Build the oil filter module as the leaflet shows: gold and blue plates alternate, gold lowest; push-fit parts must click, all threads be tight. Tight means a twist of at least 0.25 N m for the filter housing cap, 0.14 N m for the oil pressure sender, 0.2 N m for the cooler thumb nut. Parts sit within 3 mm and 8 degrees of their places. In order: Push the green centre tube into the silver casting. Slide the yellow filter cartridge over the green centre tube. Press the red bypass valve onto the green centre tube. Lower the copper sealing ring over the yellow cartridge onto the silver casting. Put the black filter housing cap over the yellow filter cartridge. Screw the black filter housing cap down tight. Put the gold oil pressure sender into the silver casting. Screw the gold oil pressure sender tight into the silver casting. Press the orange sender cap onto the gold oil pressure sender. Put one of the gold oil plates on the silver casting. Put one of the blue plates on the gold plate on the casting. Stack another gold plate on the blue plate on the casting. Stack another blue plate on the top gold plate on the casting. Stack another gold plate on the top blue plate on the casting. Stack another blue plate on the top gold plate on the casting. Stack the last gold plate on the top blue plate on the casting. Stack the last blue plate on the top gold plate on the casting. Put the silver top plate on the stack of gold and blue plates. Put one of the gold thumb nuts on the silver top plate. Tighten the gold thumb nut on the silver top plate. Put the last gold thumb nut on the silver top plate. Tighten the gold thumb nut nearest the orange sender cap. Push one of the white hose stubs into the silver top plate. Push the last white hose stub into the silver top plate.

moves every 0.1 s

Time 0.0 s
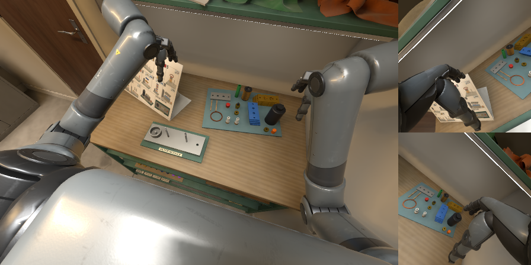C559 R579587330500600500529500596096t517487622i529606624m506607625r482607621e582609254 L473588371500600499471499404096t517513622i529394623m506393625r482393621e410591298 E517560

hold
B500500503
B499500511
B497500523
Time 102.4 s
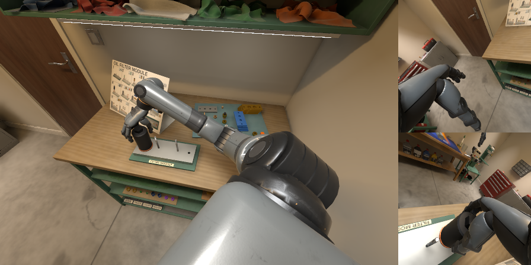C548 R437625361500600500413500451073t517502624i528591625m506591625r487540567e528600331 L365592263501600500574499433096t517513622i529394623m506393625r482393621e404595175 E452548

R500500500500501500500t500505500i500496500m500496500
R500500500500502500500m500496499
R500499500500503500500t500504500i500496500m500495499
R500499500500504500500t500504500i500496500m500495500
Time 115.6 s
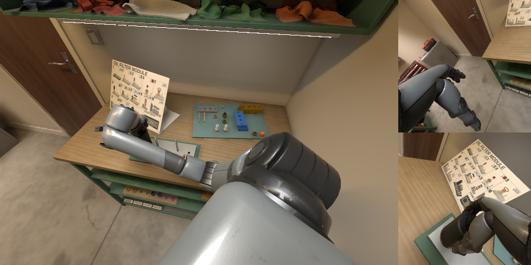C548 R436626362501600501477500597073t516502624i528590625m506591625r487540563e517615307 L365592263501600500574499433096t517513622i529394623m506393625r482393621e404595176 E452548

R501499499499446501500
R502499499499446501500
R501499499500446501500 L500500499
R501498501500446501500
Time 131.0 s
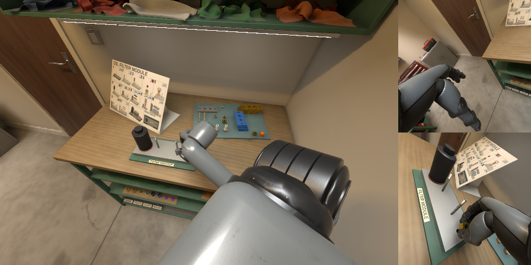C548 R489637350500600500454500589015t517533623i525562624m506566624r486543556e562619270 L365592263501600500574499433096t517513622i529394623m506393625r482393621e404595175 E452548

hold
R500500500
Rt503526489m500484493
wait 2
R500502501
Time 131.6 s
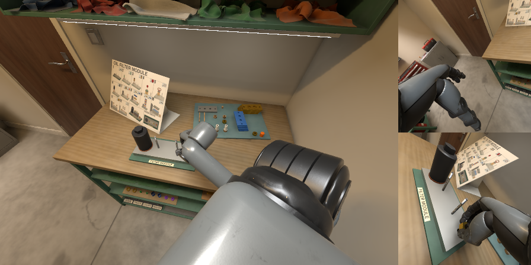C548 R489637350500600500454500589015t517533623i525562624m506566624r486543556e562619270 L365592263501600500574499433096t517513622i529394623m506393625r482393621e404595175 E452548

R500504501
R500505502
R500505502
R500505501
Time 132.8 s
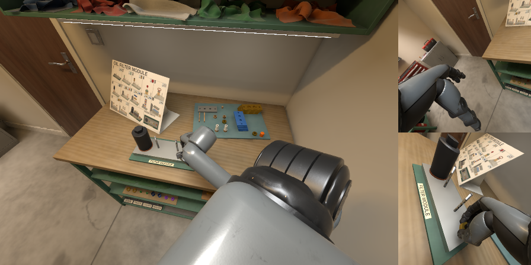C548 R489643350500600500454499589014t517532623i525561623m506565624r486543556e562619269 L365592263501600500574499433096t517513622i529394623m506393625r482393621e404595176 E452548

Re503499503
Re515495513
Re527489524
Re531484530
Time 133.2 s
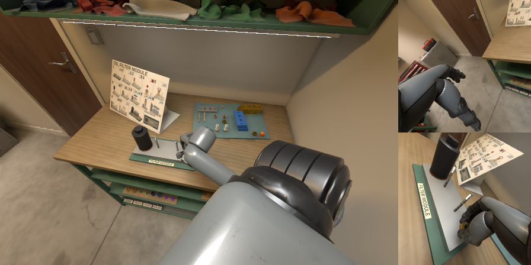C548 R489643350500600501454499589014t517532623i525560623m506565624r486543556e568617274 L365592263501600500574499433096t517513622i529394623m506393625r482393621e404595176 E452548

Re530481532
Re528479532
Re525477532
Re522474533
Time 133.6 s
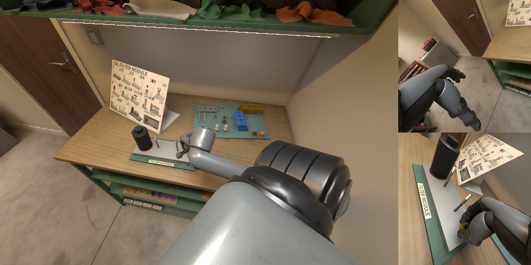C548 R489643351500600501454499589014t517532623i525560623m506565624r486543556e580608288 L365592263501600500574499433096t517513622i529394623m506393625r482393621e404595176 E452548

Re520472533
Re517470533
Re514468533
Re510467532
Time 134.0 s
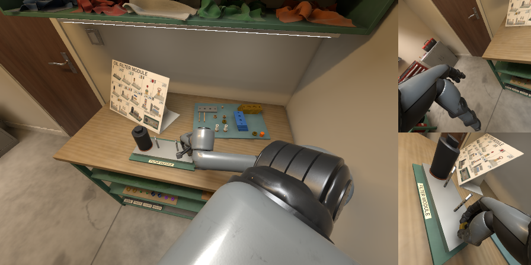C548 R489643351500600501454499589014t517532623i525560623m506565624r486543556e587595302 L365592263501600500574499433096t517513622i529394623m506393625r482393621e404595176 E452548

Re507466531
Re504465530
R500503501t502528489i499489497e501465529
R500502501499514500500e492490519
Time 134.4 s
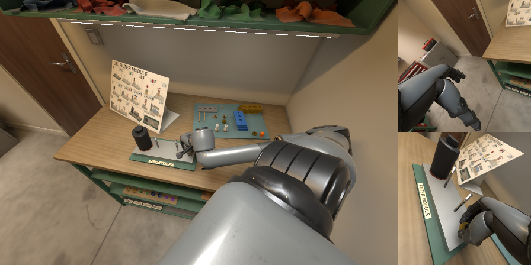C548 R489643351500600501456499590014t517532623i525560624m506565624r486543556e590581314 L365592263501600500574499433096t517513622i529394623m506393625r482393621e404595176 E452548

R500502501499535500500
R501502501499548500500
R501502501499552499500e454556494
R501502500500544499500
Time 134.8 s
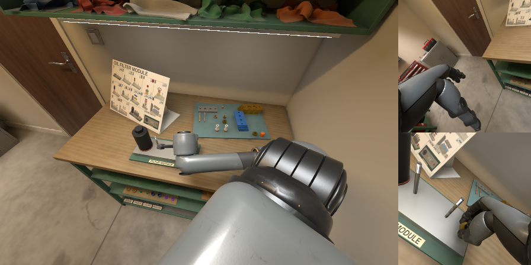C548 R489642351499600500522500598014t516532623i525561624m506565624r486543556e576598314 L365592263501600500574499433096t517513622i529394623m506393625r482393621e405595175 E452548

R502502499500531499500e469524499 L501499501
R502502499499522499500e479511504
R500502498499519500500e486486528
R499502497499518500500e490451557
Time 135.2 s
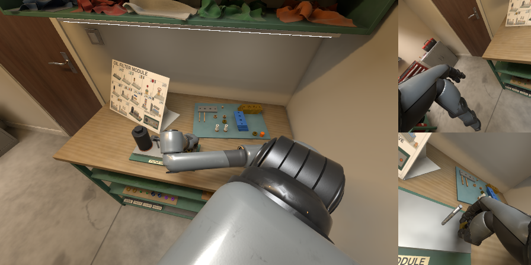C548 R489642351499600501553499585014t516534623i525561624m506566624r486543556e566602318 L365592263501600500574499433096t517513622i529394623m506393625r482393621e404595175 E452548

R501502498499521499500e485439561
R502502498498529499500t503525489i499487494m500482492e475443550 L499501499
R503502498498535499500e471454537
R503502497499531500500e477469523
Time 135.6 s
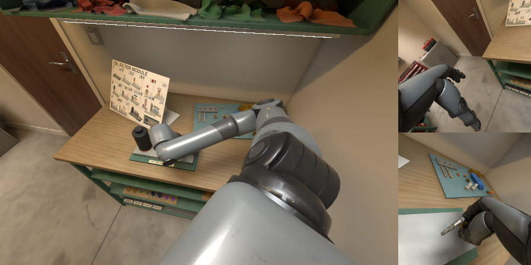C548 R489643351500600501584499555014t517533623i525562624m506566624r486543556e557578340 L365592263501600500574499433096t517513622i529394623m506393625r482393621e405595175 E452548

R503501496499517500500
R502501496
hold
hold
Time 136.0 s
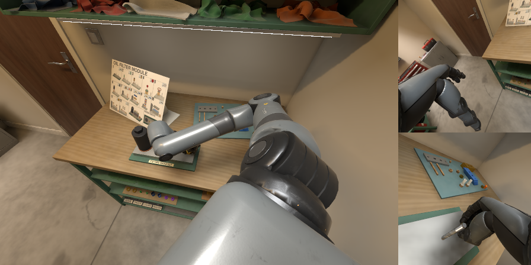C548 R489642351500600501588500547014t517533623i525561623m506566623r486543556e554575342 L365592263501600500574499433096t517513622i529394623m506393625r482393621e404595175 E452548

R502501496499498500500t501515495i500493498m500491497
R502501497499497500500t500501500i500499500m500499500
R502501497499497500500t500499500i500501500m500501500
R501501497499497499500t499499500i500501500m500502500
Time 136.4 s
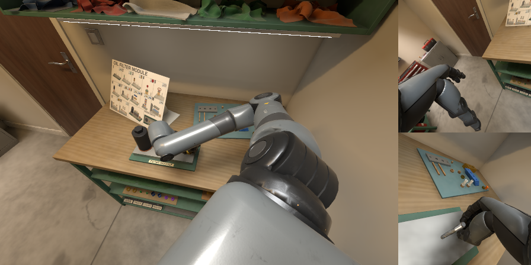C548 R489643351500600500587500550018t518530623i525564624m506567624r486543556e554575343 L365592263501600500574499433096t517513622i529394623m506393625r482393621e404595175 E452548

R501501498499496499500t499499500i500502500m500502500
R501500498500493500500t499498500i500502500m500503500
R501500498500477500500t499492500i501506500m500505500r500499503
R500500499500459500500t499491500i501507500r500498506
